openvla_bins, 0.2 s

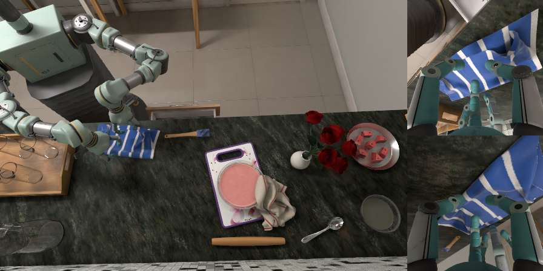R -396 56 991, 15 26 95, -11 -95 28, 42, tips 0 -29 147, 25 15 147, -25 14 147. L -343 -38 1027, -1 47 88, 99 15 -7, 41, tips 0 28 146, 25 -15 147, -25 -14 146. Base. Camera 1899, -4 -35 -93

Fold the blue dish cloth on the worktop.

135 131 137 126 120 102 75 128 128 128 128 128 128 128 128 128 122 132 138 127 119 104 74 128 128 128 128 128 128 128 128 128 128 128 128
